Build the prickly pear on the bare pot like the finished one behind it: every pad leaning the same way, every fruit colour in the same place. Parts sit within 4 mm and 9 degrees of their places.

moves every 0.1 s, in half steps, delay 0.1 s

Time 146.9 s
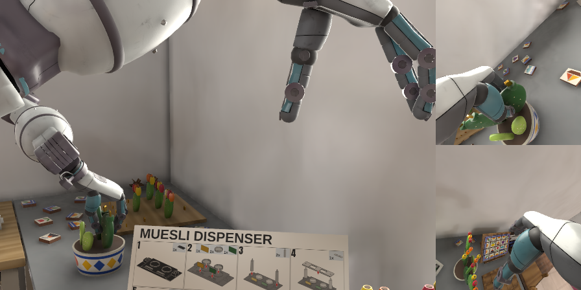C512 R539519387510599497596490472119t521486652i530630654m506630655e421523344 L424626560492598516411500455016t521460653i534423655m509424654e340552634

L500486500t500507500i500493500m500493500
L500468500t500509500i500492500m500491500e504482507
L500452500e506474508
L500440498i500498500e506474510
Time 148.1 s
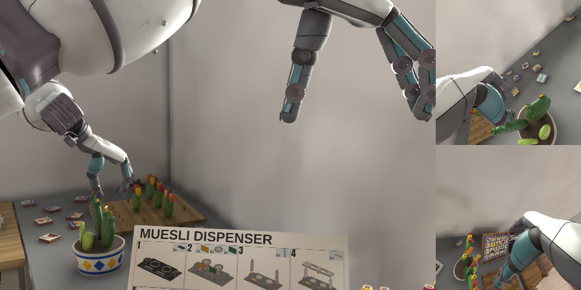C512 R539519387510599497596490472119t521486652i530630654m506630655e421523344 L427603573494599513410500456034t521469653i534415655m509415654e329536643

L520510627487502493500e405462524
L517518632485502492500e407466518
L514524633483502492500e412470513
L508526634482504489500e418472508
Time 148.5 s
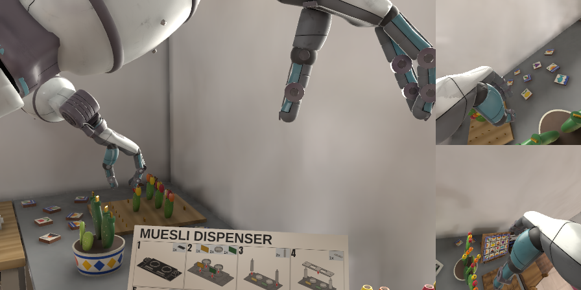C512 R539519387510599497596490472119t521486652i530630654m506630655e421523344 L432606600498600504410499457034t521469653i534415655m509415654e310528648

L498532633482504489500e426476506
L490532631484502490500e437478503
L486530631485500492500
L482528631489500493500
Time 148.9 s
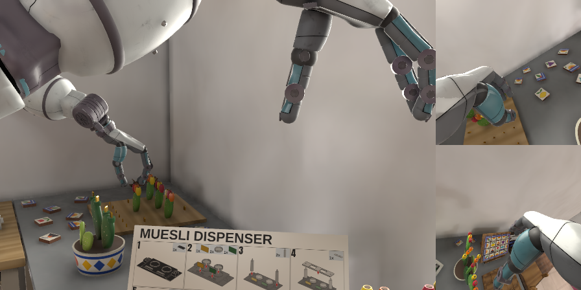C512 R539519387510599497596490472119t521486652i530630654m506630655e421522344 L432612627503600491409499459034t521469653i534415655m509415654e297524648

L478534629491502494500
L479528625
L480526621497500497500
L482524605497500497500
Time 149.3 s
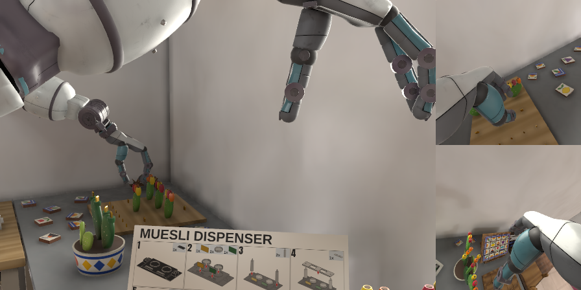C512 R539519387510599497595490472119t521486652i530630654m506630655e421523344 L428618654506599485408500460034t521469653i534415655m509415654e293523648

L485520587e508500502
L491516560
L495512538500500500500
L497506520
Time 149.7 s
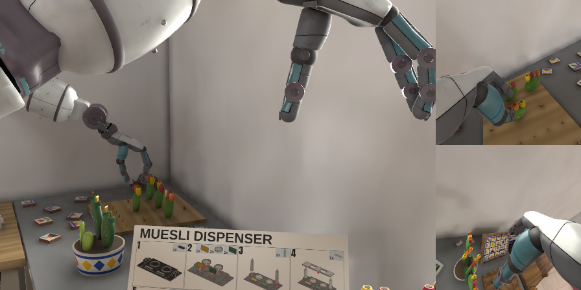C512 R539519387510599497596490472119t521486652i530630654m506630655e421523344 L426623671507598484408500460034t521469653i534415655m509415654e295524648

L498502510
hold
L500502500
hold
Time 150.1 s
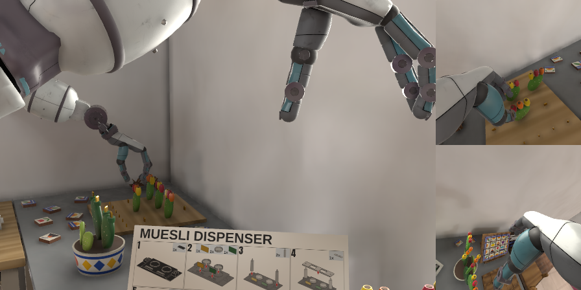C512 R539519387510599497595490472119t521486652i530630654m506630655e421523344 L425623673507598484408500460034t521469653i534415655m509415654e295524648

hold
hold
L501520496500498500500t500497500i500503500m500501501
L501544494502496500500t500494500i500506500m500504501
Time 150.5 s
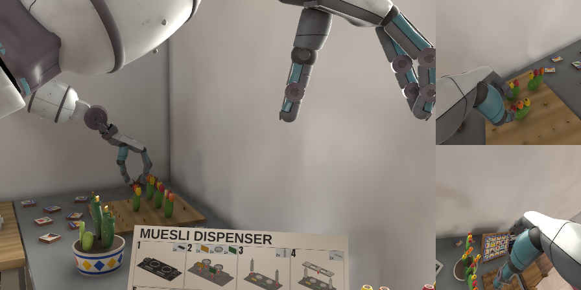C512 R539519387510599497596490472119t521486652i530630654m506630655e421523344 L426624673507598484408500460034t521469653i534415655m509415654e296524648

L501566496i500506500
L500570500t500495500i500506500m500506500
L500566500t500496500i500506500m500506500
L500558502t500496500i500506500m500506500
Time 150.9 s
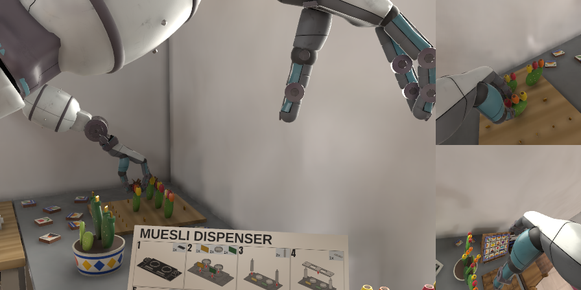C512 R539519387510599497596490472119t521486652i530630654m506630655e421523344 L426638672507599484409500459021t521463653i534422655m509420655e300530648

L500540502t500496500i500506500m500506500
L500524498t500495500i500507500m500506500
L500510500t500495500i500502500m500506500
Lt500500499i500501499m500506499
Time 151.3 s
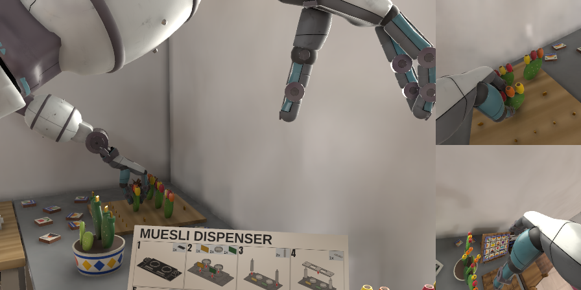C512 R539519387510599497595490472119t521486652i530630654m506630655e421523344 L426645672507599484409500459011t521459654i534428656m509427655e302533647

Lt500496499i499505499m500502499
Lt501492498i499507498m499503498
Lt501488497i499509498m499504498
Lt501487496m499505497
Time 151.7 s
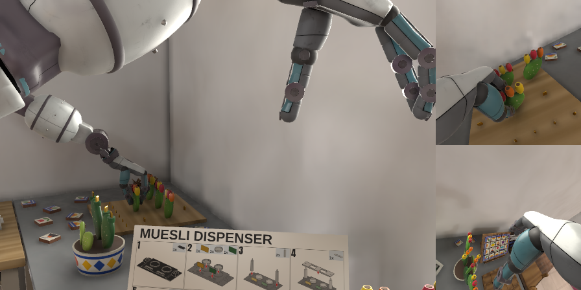C512 R539519387510599497596490472119t521486652i530630654m506630655e421523344 L426645672507599485409500459010t521459654i534429656m509429655e302533647

L498498500i498508497
L498486500
L499468498t501489497m500505498e491478504
L500444490500504498500
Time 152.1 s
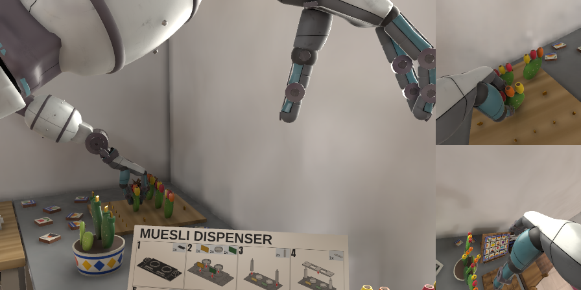C512 R539519387510599497596490472119t521486652i530630654m506630655e421523344 L426644672507599484409500458009t521458653i534429655m509428654e301531647

L502432476500508498500
L500428449498516500500
L504422425496524499500
L503422406496528501500
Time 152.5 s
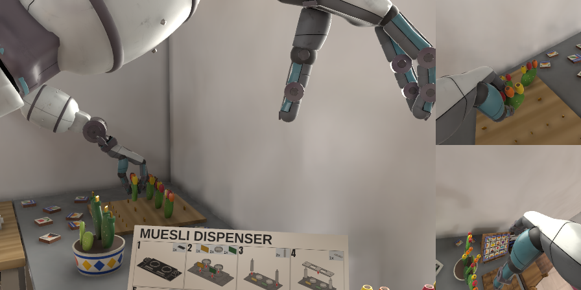C512 R539519387510599497596490472119t521486652i530630654m506630655e421523344 L426629664507598484406501466009t521458653i534429655m509428655e295525648

L502426393496530501500
L497426388494528499500
L494430385494526499500
L492436383496524501500
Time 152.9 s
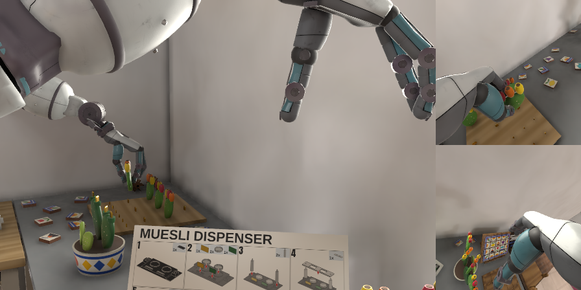C512 R539519387510599497596490472119t521486652i530630654m506630655e421523344 L425613642504598481401501486009t521458653i534429655m509428655e289520648

L491440380496524501500e494482500
L489442380494524500500e494482500
L485444379494522500500
L481450378495522503500
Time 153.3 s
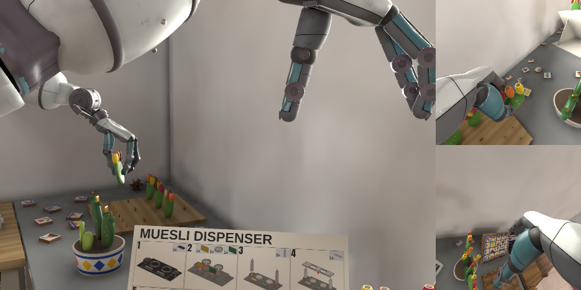C512 R539519387510599497595490472119t521486652i530630654m506630655e421522344 L422600616501598478400501503009t521458653i534429655m509428655e287517648

L479456377495524503500
L479466386494526500500
L479480396494524500500
L481498417496520501500
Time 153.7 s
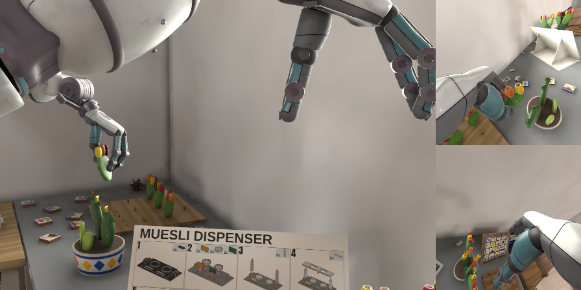C512 R539519387510599497596490472119t521486652i530630654m506630655e421523344 L417592591496597476402501521009t521458653i534429655m509428655e289517648

L486514441498516501500
L492524465498510501500
L498528485
L499520496498502501500
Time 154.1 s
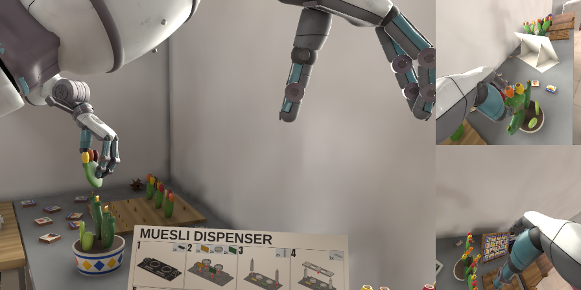C512 R539519387510599497596490472119t521486652i530630654m506630655e421523344 L414595580493597475405501530009t521458653i534429655m509428655e292520648

L499510498
hold
hold
hold
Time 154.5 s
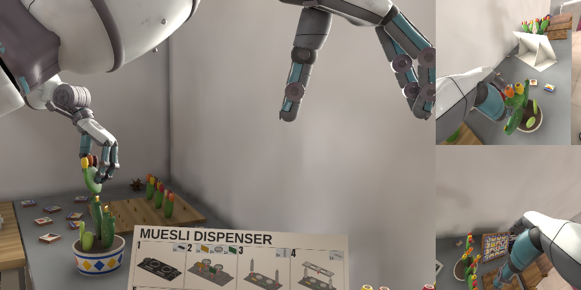C512 R539519387510599497595490472119t521486652i530630654m506630655e421523344 L414597580492596475405500531009t521458653i534429655m509428655e292520648

hold
hold
L499502498502496500500e504494501
L498506493503492503500
L500506494
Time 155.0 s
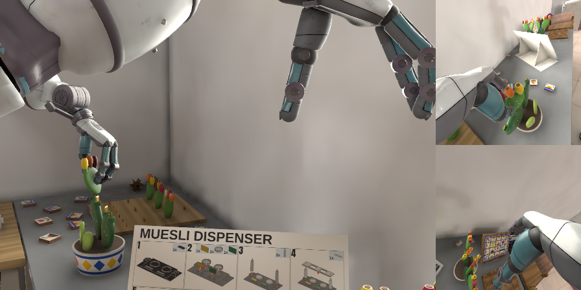C512 R539519387510599497596490472119t521486652i530630654m506630655e421523344 L414598579492597476404499528009t521458653i534429655m509428655e292520649

L501506496502498500500
L502510499
L502512499
L502514500
